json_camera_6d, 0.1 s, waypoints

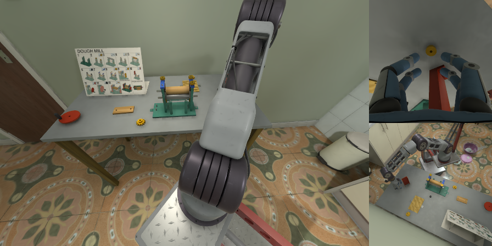R 305 -249 829, -14 74 66, 58 60 -55, 42, tips 19 -29 146, 18 29 147, -18 29 146, -18 -29 146. Base. Head -51 47. Camera 480, 0 -68 -73
{"arm": {"position": [0.305, -0.249, 0.829], "rotation": [0.802, -0.303, 0.515, 0.581, 0.598, -0.553], "gripper": 0.042, "thumb": [0.019, -0.029, 0.146], "index": [0.018, 0.029, 0.147], "middle": [-0.018, 0.029, 0.146], "ring": [-0.018, -0.029, 0.146]}, "base": [0.000, 0.000, 0.000], "head": [-0.898, 0.817]}

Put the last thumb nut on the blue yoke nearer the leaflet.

{"arm": {"position": [0.305, -0.245, 0.832], "rotation": [0.806, -0.297, 0.511, 0.574, 0.600, -0.557], "gripper": 0.040, "thumb": [0.019, -0.028, 0.146], "index": [0.018, 0.027, 0.147], "middle": [-0.018, 0.027, 0.146], "ring": [-0.018, -0.028, 0.146]}, "base": [0.000, 0.000, 0.000], "head": [-0.895, 0.817]}
